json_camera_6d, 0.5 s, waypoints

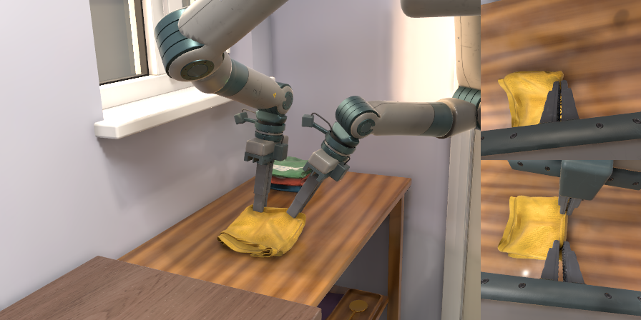R 124 114 1233, -45 78 43, 49 -18 85, 8. L 46 108 1279, -11 96 27, 49 -19 85, 3. Base. Camera 1285, -5 -96 -27
{"right": {"position": [0.124, 0.114, 1.233], "rotation": [-0.744, -0.596, 0.302, 0.492, -0.184, 0.851], "gripper": 0.008}, "left": {"position": [0.046, 0.108, 1.279], "rotation": [-0.864, -0.225, 0.450, 0.492, -0.185, 0.851], "gripper": 0.003}, "base": [0.000, 0.000, 0.000]}

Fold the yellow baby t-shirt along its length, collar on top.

{"right": {"position": [0.117, 0.072, 1.222], "rotation": [-0.770, -0.586, 0.254, 0.490, -0.287, 0.823], "gripper": 0.008}, "left": {"position": [0.040, 0.066, 1.269], "rotation": [-0.871, -0.224, 0.438, 0.488, -0.287, 0.824], "gripper": 0.002}, "base": [0.000, 0.000, 0.000]}
